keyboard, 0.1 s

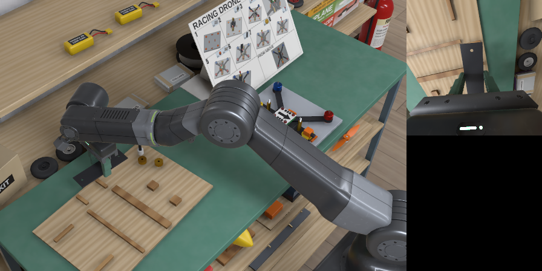R -255 1045 880, -1 100 1, -70 -1 72, 43. Base. Camera 2004, 1 73 69, 100 -1 0

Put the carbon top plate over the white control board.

> d22 r1 w11 e4 x10
